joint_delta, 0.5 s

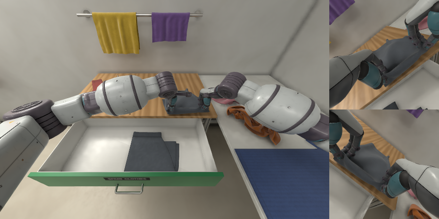R joints 87 54 -58 111 47 -71 44, 769 -230 209, 3 0 -100, 99 15 3, 0, tips 24 53 151, 31 72 154, 6 70 154. L joints 103 29 -78 105 41 -81 66, 768 -41 208, 1 0 -100, -99 14 -1, 0, tips 24 -50 152, 32 -71 154, 5 -70 154. Torso joints 383. Base. Head 0 42. Camera 236 0 674, 74 0 -67, 0 -100 0

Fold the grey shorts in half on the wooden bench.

R500500500500500500500524t497480503i499509500m500510501 L500500500500501500499524t497516502i497491500m500490500
